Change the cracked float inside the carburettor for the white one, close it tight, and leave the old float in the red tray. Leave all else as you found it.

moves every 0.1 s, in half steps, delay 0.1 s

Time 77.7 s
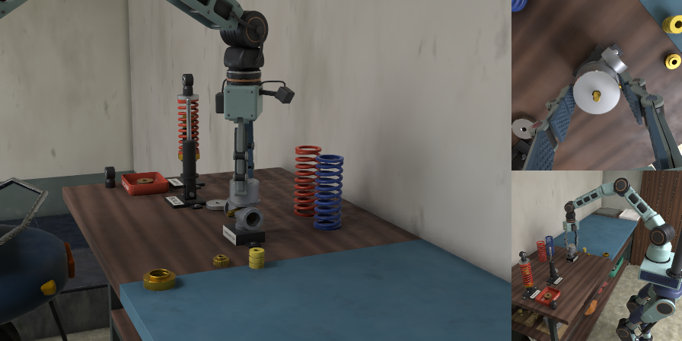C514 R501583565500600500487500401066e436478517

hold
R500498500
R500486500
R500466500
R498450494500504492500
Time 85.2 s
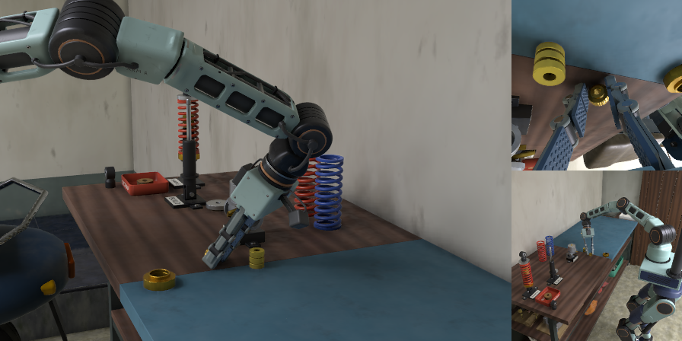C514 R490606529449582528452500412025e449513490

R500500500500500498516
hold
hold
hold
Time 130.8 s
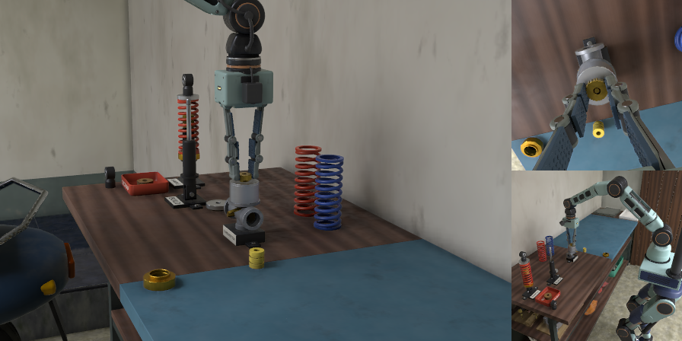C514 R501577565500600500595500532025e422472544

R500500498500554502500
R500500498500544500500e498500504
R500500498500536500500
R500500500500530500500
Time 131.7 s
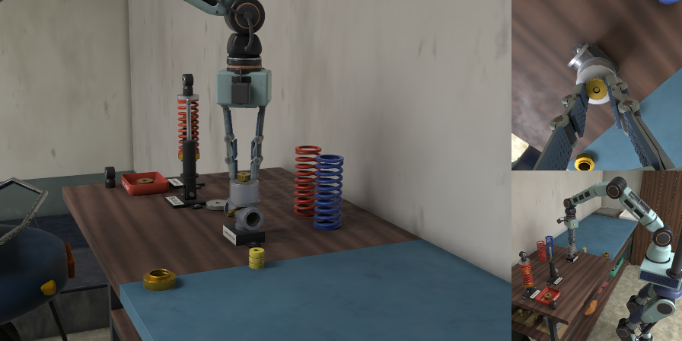C514 R501577564500600500599500486026e422472547

hold
hold
hold
hold
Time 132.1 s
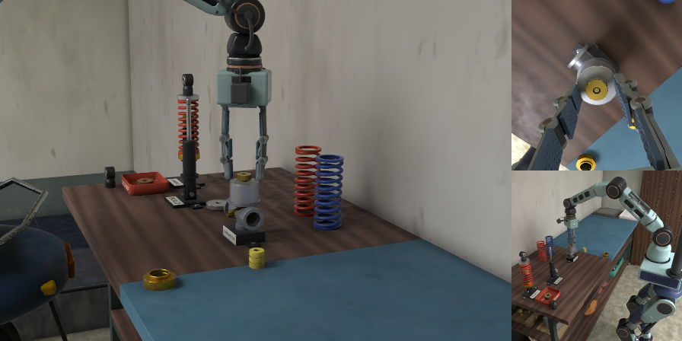C514 R501577565500600500599500484045e421472547

R500490500
R500472498
R500450498
R498432498
R488426494500498500525
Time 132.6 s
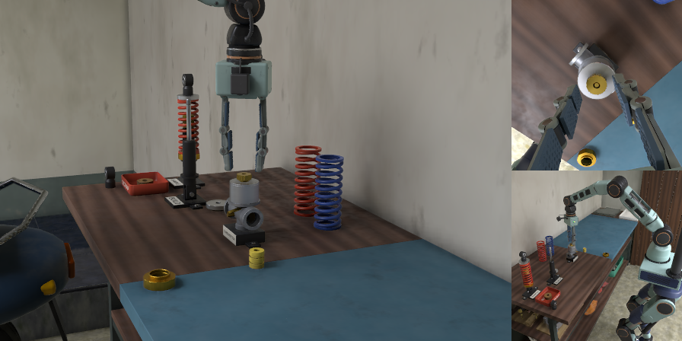C514 R501571565500600500599500484045e420470547

R470432489
R460446485
R460466485
R472486489
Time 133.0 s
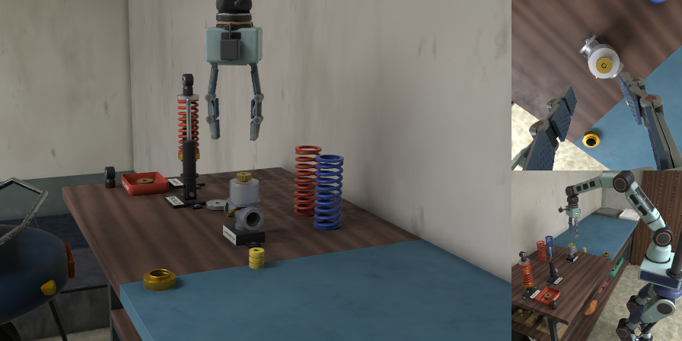C514 R495556562500600501599500485066e412462543

R488496494
R498500498
hold
hold
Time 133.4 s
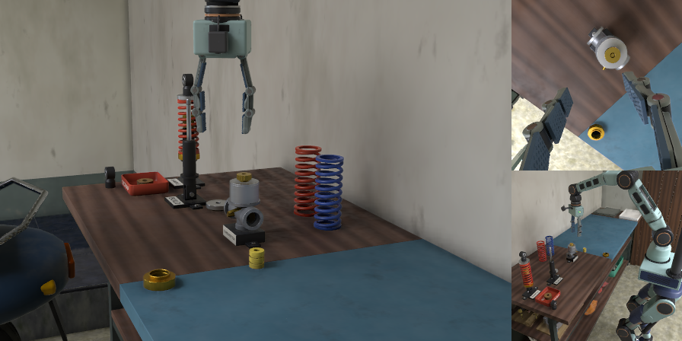C514 R491554561500600501599500485070e409459542

hold
hold
hold
hold
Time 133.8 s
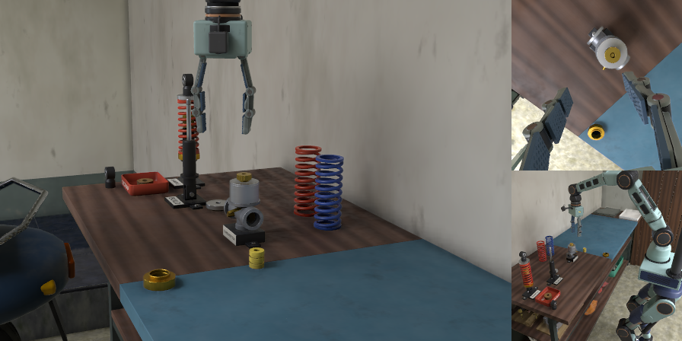C514 R491555561500600500599500485070e409459542

hold
hold
hold
hold
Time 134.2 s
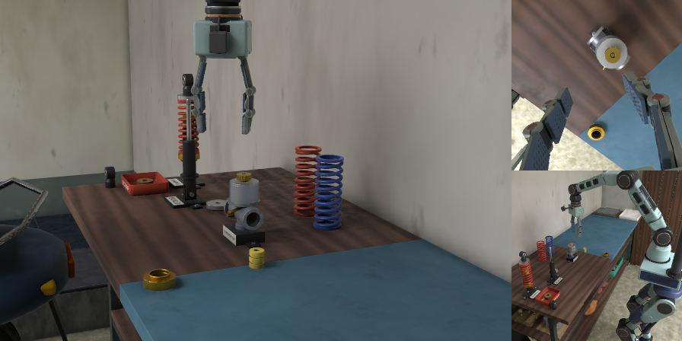C514 R491555561500600500599500485070e409459542

done
